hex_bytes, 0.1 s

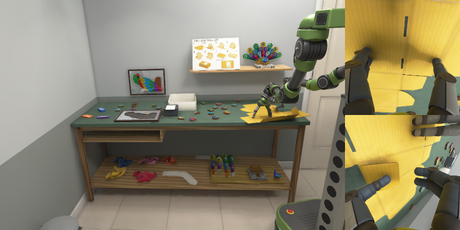R 832 652 1962, -69 72 -7, -69 -69 -23, 44, tips 0 -31 129, 12 30 130, -12 30 130. L 692 687 1845, 0 100 4, -98 1 -20, 126, tips 0 75 145, 12 -74 147, -12 -74 146. Base. Camera 703, -1 33 94, 100 4 0

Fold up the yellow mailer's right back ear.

80A7E185F82080B800A5E8008008008008008008008008008008008008008008001138007EE7FE800800800800800800800800800
